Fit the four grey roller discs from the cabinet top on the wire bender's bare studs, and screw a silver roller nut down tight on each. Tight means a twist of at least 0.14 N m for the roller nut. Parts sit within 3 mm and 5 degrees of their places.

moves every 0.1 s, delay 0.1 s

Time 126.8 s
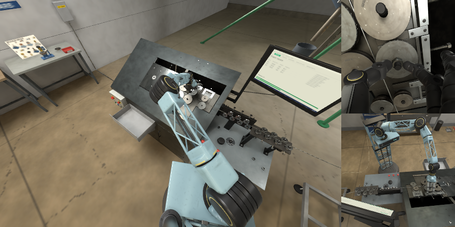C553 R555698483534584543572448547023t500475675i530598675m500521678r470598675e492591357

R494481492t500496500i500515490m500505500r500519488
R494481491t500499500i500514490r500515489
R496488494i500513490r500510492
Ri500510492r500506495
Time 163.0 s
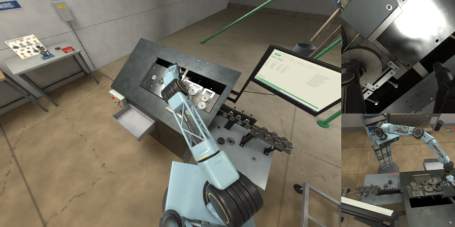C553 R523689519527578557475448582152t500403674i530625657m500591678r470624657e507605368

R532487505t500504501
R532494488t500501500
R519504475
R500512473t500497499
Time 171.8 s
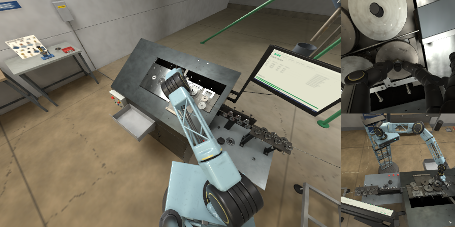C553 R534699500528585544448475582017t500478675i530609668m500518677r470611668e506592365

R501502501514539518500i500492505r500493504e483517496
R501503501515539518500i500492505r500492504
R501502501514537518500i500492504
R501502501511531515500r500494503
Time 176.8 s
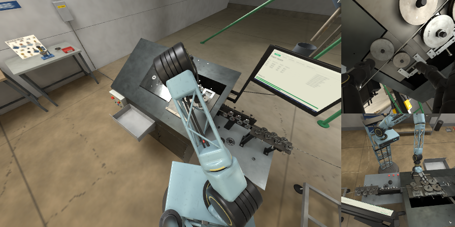C553 R569692440537576553480451585086t500438676i530621661m500548677r470624657e505550342

R535515457495489492500t500509500m500490487
R536515458495489492500t500510498m500490492
R535514458494490492500t500511493m500496496
R534514457494490492500t500511488m500498499
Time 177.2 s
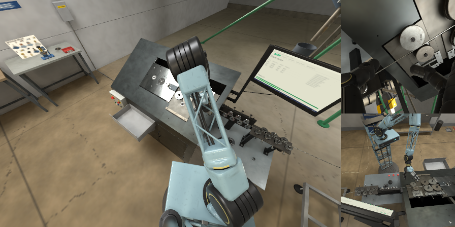C553 R584698422537575555460459582061t500449675i530621661m500533661r470624657e515547345

R535514457494490493500t500511484m500497499
R536515458493490494500t500510488m500497500
R536515458492489494500t500509494
R535515458492489494500t500499504m500497499
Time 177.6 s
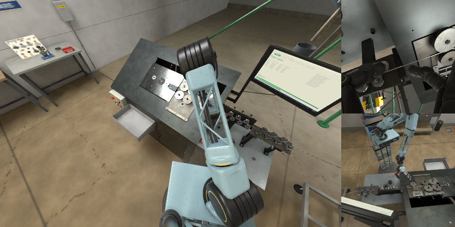C553 R600704404537575554443472578042t500464660i530621661m500529660r470624657e524549350

R535515458492489494500t500500504i500501499m500490496r500495504
R536516458491489495500t500496499i500504496m500499500r500501500
R536515459491489496500t500502497m500503501
R536515459490489496500m500505502
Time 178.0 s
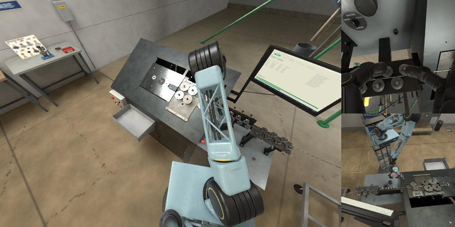C553 R616711385535578551428487569034t500465660i530620661m500523658r470622659e536555357

R536515459490489496500
R535516458490489497500t500502499m500500501
R536516459490488498500t500503500m500501500
R536516459489488498500
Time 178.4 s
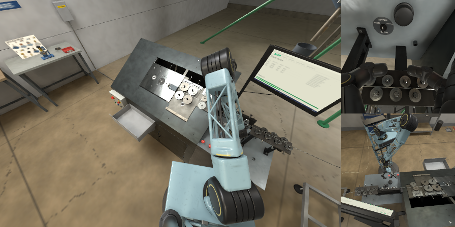C553 R631718367532583545417501556037t500467658i530620661m500528660r470625657e552564364

R536516459489488498500
R535517460490487499500
R536517461490487500500
R537517461491487501500
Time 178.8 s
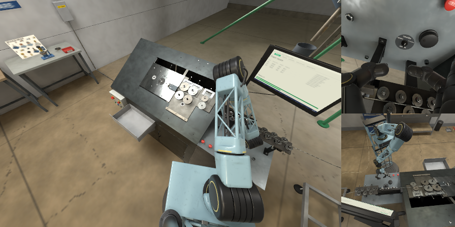C553 R647726350526589537408511537036t500469658i530620661m500528660r470625657e570575369

R537518461492486501500
R538519461493486502500
R538520463494485503500e552534493
R540521465496485504500e555536488
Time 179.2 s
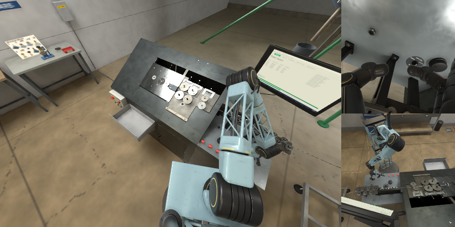C553 R663734333517594531402513515036t500470658i530620661m500529660r470625657e592588369

R539523468499484506500e560536482
R536523475504485508500e564533474
R532523484508487510500
R527523493510490510500
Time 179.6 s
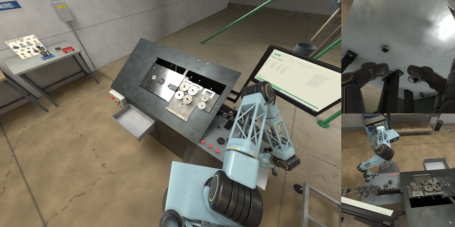C553 R679744320501595532400504491036t500470658i530620661m500529660r470625657e618603361

R522522500512491510500
R517522506511493509500
R514522510509495507500
R509520514506497503500
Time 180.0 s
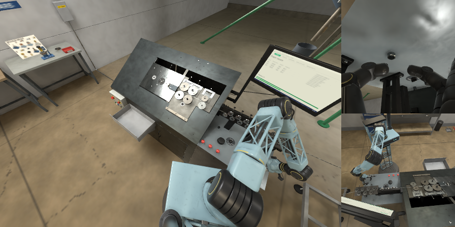C553 R689754320481587545403491477036t500470658i530620661m500529660r470625657e639615347

R504517516
R501509511
R500503504
R500500500500500500500
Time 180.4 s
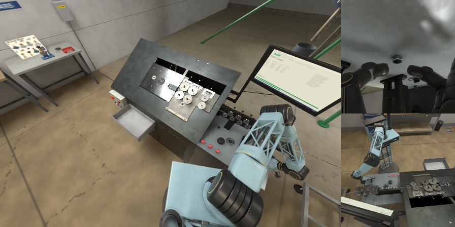C553 R691761325477584549404489473036t500470658i530620661m500529660r470625657e643622344

hold
hold
R497507504497501498500
R495514509494501497500
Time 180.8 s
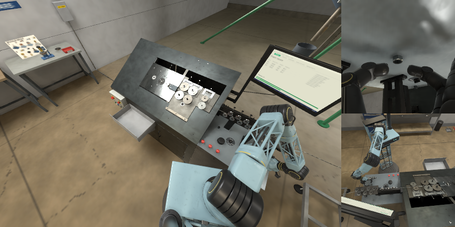C553 R691761325477584549404489473036t500470658i530620661m500529660r470625657e643622344

R494518512495501498500
R496517510
R498511505
hold
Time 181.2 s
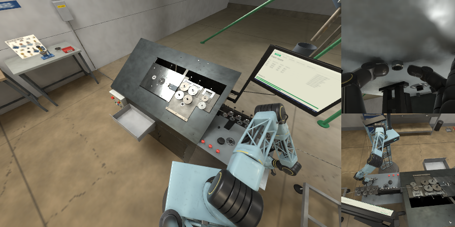C553 R690768329480588544404490475036t500470658i530620661m500529660r470625657e639625348

Ri500507493
Ri500508493
hold
R498503500i500505495
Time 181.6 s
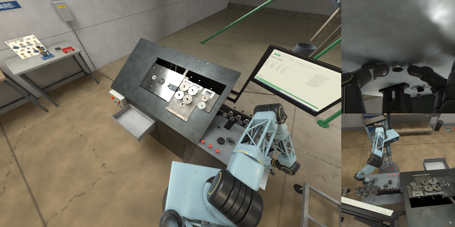C553 R690768330480588544404491475035t500471657i530622659m500529660r470625657e638625349

R498504500t500498502i500501499
hold
R498504500
Rt500498503
hold
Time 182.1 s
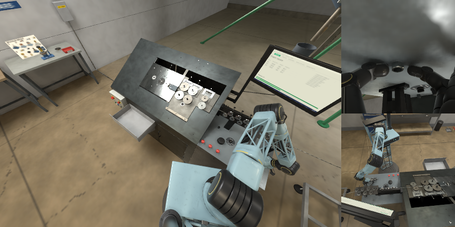C553 R690768330481588544403492475035t500470657i530624658m500529660r470625657e638625349

Rt500500502i500501499m500498500
Rt500504501m500495500
Rt500507501m500492500
Rt500510501m500490500
Rt500509501m500495500
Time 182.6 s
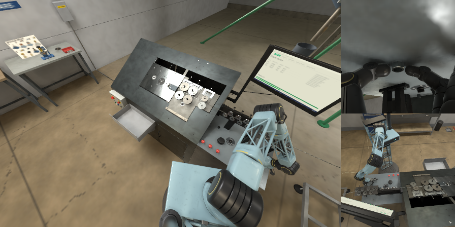C553 R689768330481588544403492475025t500474657i530623658m500523660r470625657e638625349

Rt500499501m500499500
Rt500496500i500500499m500496498r500498501
Rt500498500i500497502m500492496r500493506
Rt500500499i500493506m500490495r500493506
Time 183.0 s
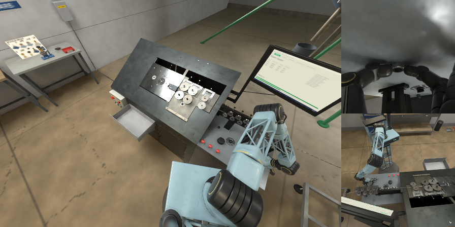C553 R689768330481588544404491475021t500477656i530622659m500520660r470623658e638625349

Ri500491507r500492506
Rt500504500i500490507m500491497r500492506
Ri500490507r500492506
R501503500500500499500i500492506r500492505
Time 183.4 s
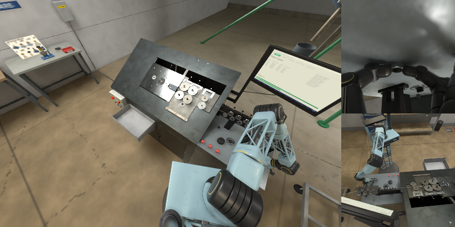C553 R689768330479588543404490475019t500476656i530619662m500518659r470614666e638626349

Ri500492506m500491496r500492505
R500502498r500492505
R500491491r500492505e499496501
R498479484499502498500r500492504
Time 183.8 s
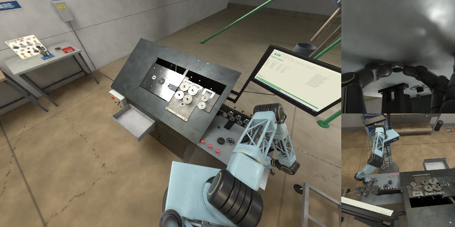C553 R689768329479588543404490475019t500476657i530617664m500518660r470604672e638625349

R490468482496506496500t500506498i500492505m500490496
R482464485493511495500i500492505m500491497r500496502
R478466491490514493500t500506498i500492505m500493497r500497501
R476469496489515493500i500492505m500492496
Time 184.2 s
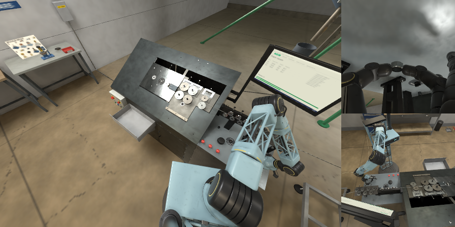C553 R684754322490592538401495488019t500476657i530606671m500518660r470597675e632615353

R473471503491517495500t500506497i500494503m500490495
R469472510495519497500
R467475517498519499500i500498501e455465516
R466478522500519501500i500497501e458466511
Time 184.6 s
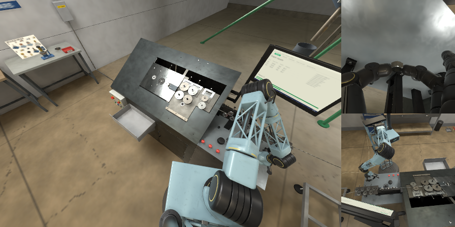C553 R672742324506596529401502515018t500476657i530599675m500518660r470595676e612599363

R466481525502520504500e465465505
R466482526504520505500
R466483528505519506500i500498501
R466484529506518506500
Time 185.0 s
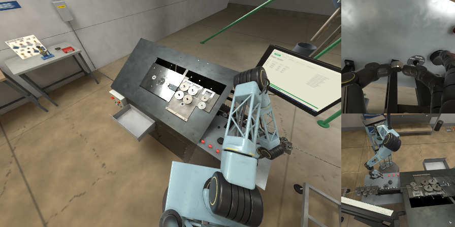C553 R657734335510595530410495543018t500476657i530596676m500518660r470595676e596584366

R466485530506517507500
R467486530506517508500
R468486530507517509500
R468487530507516509500
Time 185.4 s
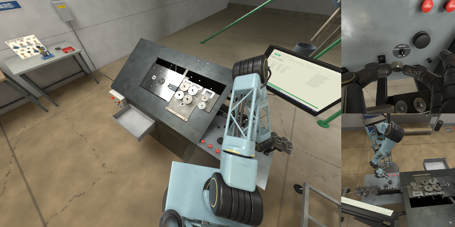C553 R643727348509593536426482565018t500476657i530595677m500518660r470595676e586569363

R467487531507516509500e485475490
R467487532507516510500e485477490
R467487532507516510500
R467488531506517510500
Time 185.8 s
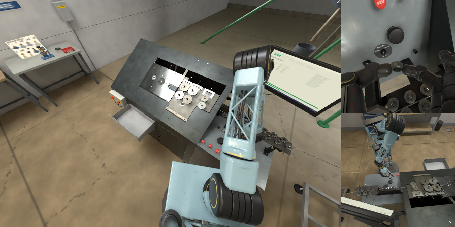C553 R628722361506590543449466579018t500476657i530594677m500518660r470595676e580557358

R466488533505517510500
R466487534504517510500
R466487534504517510500
R465487534503517509500
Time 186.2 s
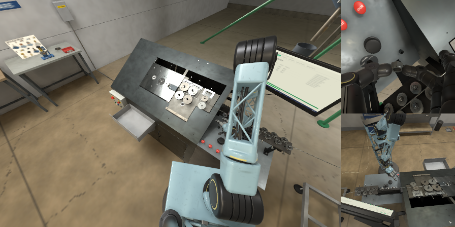C553 R613716376505588548477454586018t500476657i530594677m500518660r470595676e573547352

R465488535502517509500
R464488536501518508500
R465488537500519507500
R464488537500518507500
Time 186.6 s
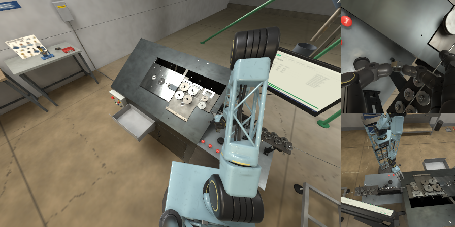C553 R597711391507587548507452587018t500476657i530594677m500518660r470595676e565540347

R464488537499518506500
R466489537498519504500
R466489537497520503500t500507497m500491496
R465490536496519502500
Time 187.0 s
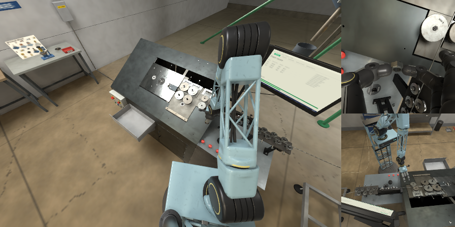C553 R582706407513589543536456582018t500476657i530594677m500518660r470595676e553536344

R468491535495518500500
R470492533495518499500
R470493534495518498500e446519504
R470493534495518496500e447525506
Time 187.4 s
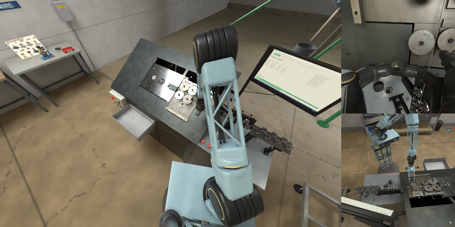C553 R568703421523593530559462571018t500476657i530594677m500518660r470595676e533539344

R471493535495519495500
R471494536495519494500
R471495537496519493500
R471496537497519493500
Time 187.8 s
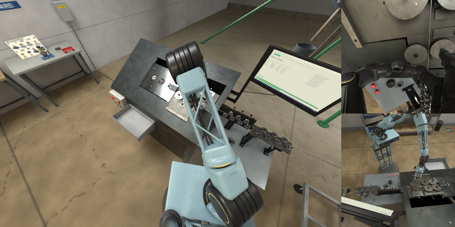C553 R555700436535593514575463555018t500476657i530594677m500518660r470595676e513551347

R472498536497518493500
R474501535498516493500
R478506534499514493500
R483512533500512494500
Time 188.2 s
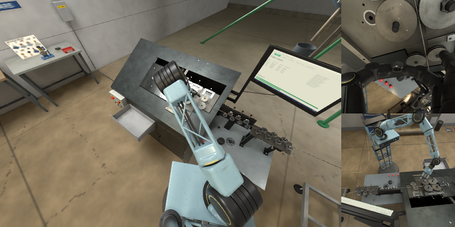C553 R543699450546589500583457535018t500476657i530594677m500518660r470595676e500572353

R491519527501508496500
R499522520502504499500
R504516511
R504506504
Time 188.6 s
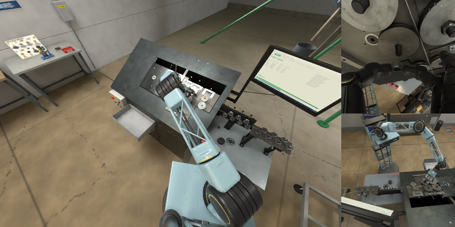C553 R539707460550587495585453525018t500476657i530594677m500518660r470595676e500592361

R502501501t500506497m500492497
Rt500504498m500495498
R501500500t500503499i500503498m500496499r500503499
Rt500503498i500505497r500505498
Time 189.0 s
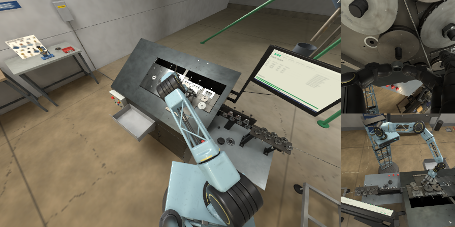C553 R539708461549587496585453525019t500476657i530595677m500518661r470595676e501593362

Ri500506497m500495498r500505498
R501499500i500505498r500504498
hold
hold
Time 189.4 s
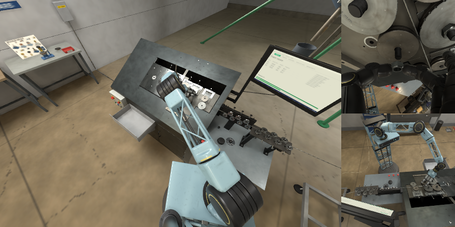C553 R540708461549587496585453525019t500476657i530601673m500519661r470600674e501593362

hold
R502502503501499496500
R503505505502499493500t500503499i500501499r500501499
R502506504502499494500m500494497
R502505503
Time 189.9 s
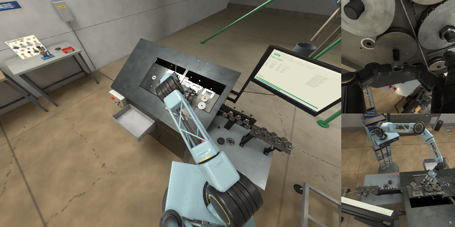C553 R540709462554584498582448525019t500476657i530602673m500519661r470601673e499596362

R503503502
R503503501500501501500
R502502501502506503500m500495498
R502502501505514506500i500499501m500495498r500499501
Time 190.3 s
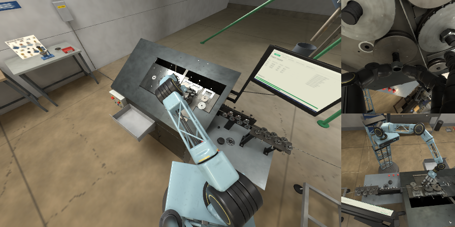C553 R541710464555583498581447524019t500476657i530603672m500518661r470602672e499599363

R502502500510527513500t500504498i500496502m500494497r500497502
R502503500514538518500t500505498i500494503m500492496r500495503
R502503500516543521500m500491496r500495503
R502502499516543522500t500505498i500496502m500490496r500496502
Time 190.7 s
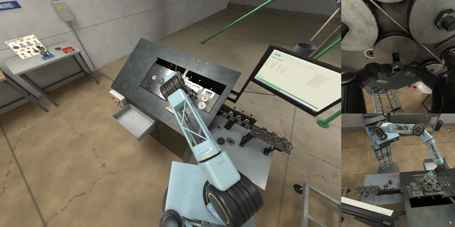C553 R541711463539592493591461485019t500476657i530599674m500518660r470600674e506595365

R501502499516543522500t500506498r500497501
R500503500516544522500i500498501
R500503500516544522500t500505498
R500502499515541520500
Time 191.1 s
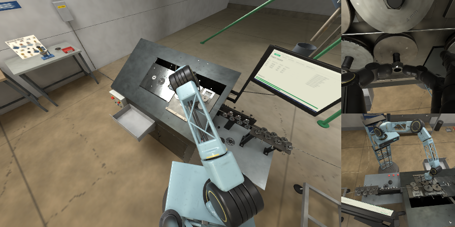C553 R540711464505600502567498426018t500477656i530596676m500519660r470595676e517581366

R499500498509525512500
R497497498503509505500
Ri500499500m500492497r500499500
R498498499t500506498m500491497
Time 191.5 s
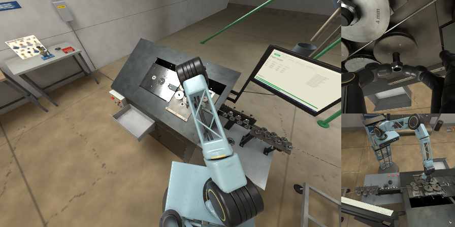C553 R540711463490598517532520407018t500476657i530595676m500518660r470595676e523571363

hold
Rt500504498m500494498
Rt500503499i500501500m500496499r500502500
R499497499i500502500m500495498
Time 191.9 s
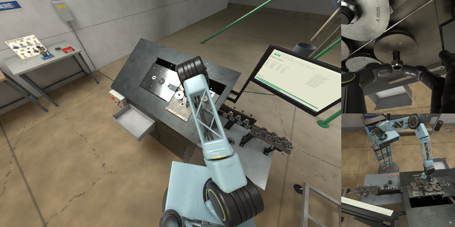C553 R539710463490598517532520407017t500477657i530594676m500517660r470594676e523571363

R499495498t500502499i500503499m500496499r500503499
Ri500504498r500504498
Rt500503499i500504498m500495498r500505497
Rt500504499i500504498
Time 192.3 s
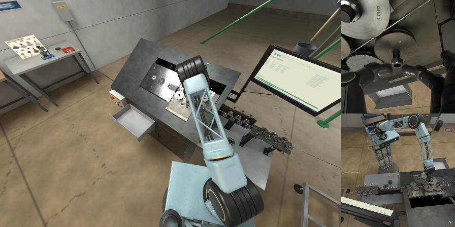C553 R539709462489598517532520407017t500477657i530598675m500517661r470598675e523570362

hold
Rt500503499i500502499m500495498r500502499
Rt500495507i500505497m500504506r500505498
Rt500474519i500512493m500528518r500512493
Rt500447521i500516489m500550519r500518488
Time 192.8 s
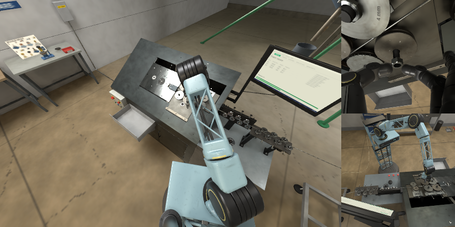C553 R539709462489598517532520407021t500475661i530604672m500519665r470605671e523570362

Rt500443512i500516489m500560510r500516489
Rt500454501i500513490r500512490
hold
Rt500487496m500512497
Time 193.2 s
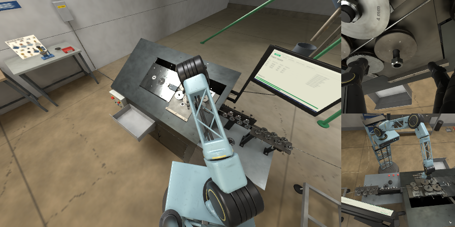C553 R539709462489598517532520407143t500415679i530623658m500581680r470622659e523570362

hold
R501500499500501499500t500498499
R501500493501502494500
R501500487502504488500
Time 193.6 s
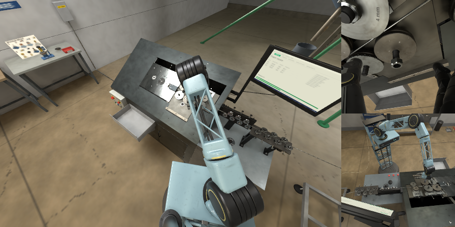C553 R540709462491598517532519407152t500408676i530624658m500590678r470624657e523570362

R501499485503505485500
R501499485503505484500
R503499485502505484500
R503500485502505484500
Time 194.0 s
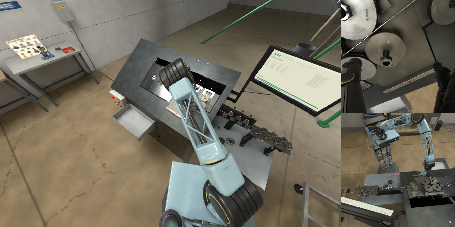C553 R541709456512597521529517406152t500407676i530624658m500590678r470624657e506570356

R502500485503506483500
R502500486503505484500
R504499488502503490500
R508500490
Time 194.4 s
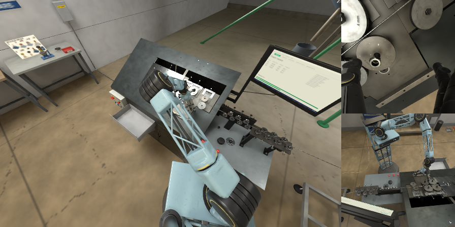C553 R542709450534591524526515405152t500407676i530624658m500590678r470624657e486578347

R509501493
hold
hold
hold
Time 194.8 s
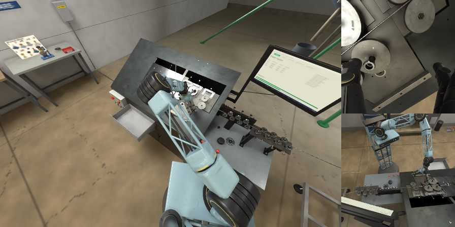C553 R544709447535590524526515404152t500407676i530624658m500590678r470624657e483579345

R513500491
R523501481
R516507473
R500513472499500500500
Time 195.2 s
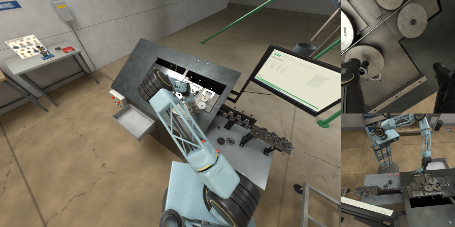C553 R550709442536590524525515404152t500405675i530624658m500590678r470624657e484576345

R481515481t500503502
R469513496t500502501
R471505514
R483494526
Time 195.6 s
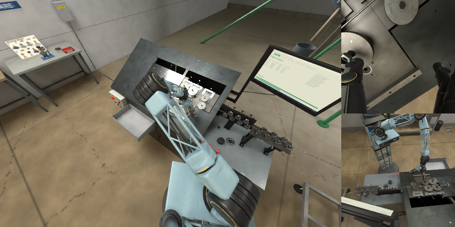C553 R543715437536590523525514404152t500411678i530624658m500590678r470624657e480577342

R502486528t500495498
R519485520t500495498
R529488504t500496498
R530495487t500499499
